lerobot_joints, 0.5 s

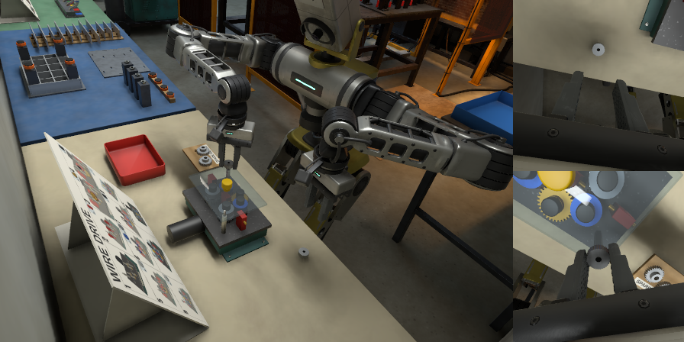R joints 102 13 -93 99 -79 89 -136, 384 14 948, 1 0 -100, 65 -76 1, 25. L joints 121 69 -106 121 106 -96 42, 353 284 983, 0 0 -100, -15 -99 0, 36. Torso joints 347. Base. Camera 857 584 1517, -56 -55 -62, -75 65 10
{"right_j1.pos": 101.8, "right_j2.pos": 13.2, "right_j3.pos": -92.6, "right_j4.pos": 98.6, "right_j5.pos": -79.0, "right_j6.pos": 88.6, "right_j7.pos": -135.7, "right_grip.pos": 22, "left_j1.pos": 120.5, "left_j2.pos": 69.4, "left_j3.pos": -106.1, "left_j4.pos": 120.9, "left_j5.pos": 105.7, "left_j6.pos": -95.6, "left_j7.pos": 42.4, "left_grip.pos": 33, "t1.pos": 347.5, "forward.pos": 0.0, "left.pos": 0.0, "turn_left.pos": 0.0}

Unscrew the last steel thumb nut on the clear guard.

{"right_j1.pos": 105.1, "right_j2.pos": 13.1, "right_j3.pos": -96.1, "right_j4.pos": 98.7, "right_j5.pos": -76.1, "right_j6.pos": 85.2, "right_j7.pos": -76.9, "right_grip.pos": 36, "left_j1.pos": 120.5, "left_j2.pos": 69.4, "left_j3.pos": -106.1, "left_j4.pos": 120.9, "left_j5.pos": 105.7, "left_j6.pos": -95.7, "left_j7.pos": 42.4, "left_grip.pos": 33, "t1.pos": 347.4, "forward.pos": 0.0, "left.pos": 0.0, "turn_left.pos": 0.0}
